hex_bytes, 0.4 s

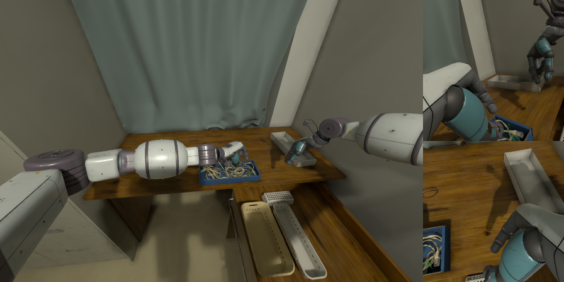R 405 513 543, -52 82 -26, 32 46 83, 13, tips 21 34 153, 23 81 155, 8 54 93. L 170 507 536, 56 82 11, -47 42 -77, 8, tips 21 -38 153, 23 -78 155, 8 -54 93. Base. Head 0 36. Camera 750, 0 58 81, 100 0 0

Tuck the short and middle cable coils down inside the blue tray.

800800800800800800E2B80080080080080080080080080081E7DF7FE7CA7EEE8CEF7800800800800800800800800800800800800800800
